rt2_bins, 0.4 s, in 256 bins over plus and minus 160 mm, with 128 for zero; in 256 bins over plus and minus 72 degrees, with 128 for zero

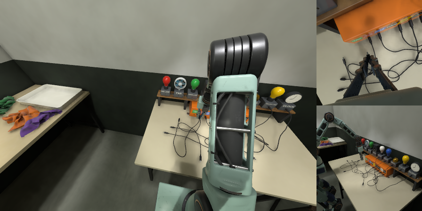R 557 -51 926, 16 -2 -99, -12 -99 0, 10. Base. Camera 1 151 1513, 72 14 -68, 19 -98 0

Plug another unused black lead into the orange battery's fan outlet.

0 137 55 98 128 128 137 255 128 128 128
